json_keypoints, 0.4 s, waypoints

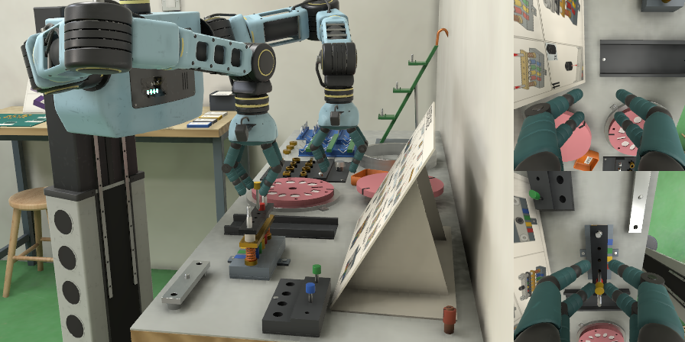R 370 -65 972, 0 0 -100, -94 -34 0, 23, tips 19 -19 131, 19 20 131, -19 13 130, -19 -13 130. L 404 209 951, 0 0 -100, -94 -34 0, 44, tips 18 30 131, 19 -30 131, -19 -30 131, -19 30 131. Base. Camera 1009 -1029 1302, -53 81 -25, 84 54 -4
{"right": {"points": [370.2, -64.9, 1091.8, 390.5, -58.0, 971.8, 350.4, -72.7, 971.8], "thumb": [18.5, -19.2, 131.1], "index": [18.6, 19.7, 131.0], "middle": [-18.6, 13.2, 130.0], "ring": [-18.6, -13.0, 130.0]}, "left": {"points": [403.8, 209.2, 1071.3, 373.9, 198.1, 951.3, 433.9, 220.0, 951.4], "thumb": [18.4, 30.0, 130.9], "index": [18.6, -30.1, 130.7], "middle": [-18.6, -29.9, 130.7], "ring": [-18.6, 30.1, 131.2]}, "base": [0.0, 0.0, 0.000]}

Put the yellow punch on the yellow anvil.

{"right": {"points": [369.6, -63.9, 1079.8, 389.8, -56.9, 959.8, 349.8, -71.6, 959.8], "thumb": [18.5, -19.4, 130.5], "index": [18.6, 19.2, 130.7], "middle": [-18.6, 7.3, 128.0], "ring": [-18.6, -7.1, 128.0]}, "left": {"points": [403.8, 209.1, 1071.3, 373.9, 198.2, 951.3, 433.9, 220.0, 951.3], "thumb": [18.3, 29.3, 130.7], "index": [18.6, -30.2, 130.4], "middle": [-18.6, -29.9, 130.3], "ring": [-18.6, 29.5, 130.8]}, "base": [-0.1, -0.2, 0.000]}
